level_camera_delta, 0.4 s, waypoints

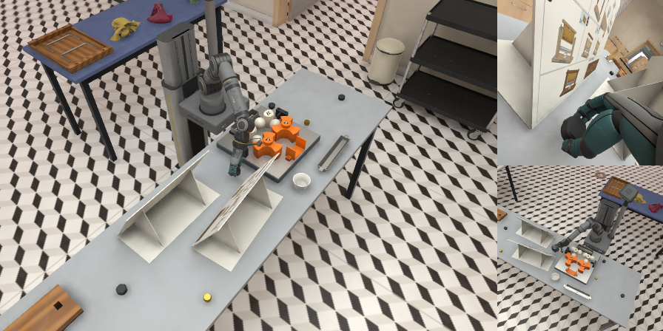R -49 1277 1089, -2 100 0, -47 -1 -88, 32, tips 13 16 105, 20 61 105, 5 60 105. Base. Camera 1334, 0 75 66, 100 -1 0

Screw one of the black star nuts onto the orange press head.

R528454527500444509485t501510498i499494499m500496499 B500500500
